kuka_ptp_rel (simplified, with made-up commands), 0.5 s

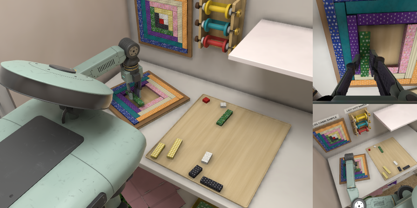R joints -80 106 79 96 74 99 -89, 669 252 64, 1 3 -100, 94 -35 0, 24. Torso joints 496. Base. Camera -198 -526 939, 62 47 -63, 56 -82 -6

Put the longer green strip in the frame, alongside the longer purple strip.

PTP_REL {A1 -0.19, A2 -0.42, A3 0.88, A4 -1.58, A5 0.96, A6 -0.59, A7 0.03}
GRIP(13.8)
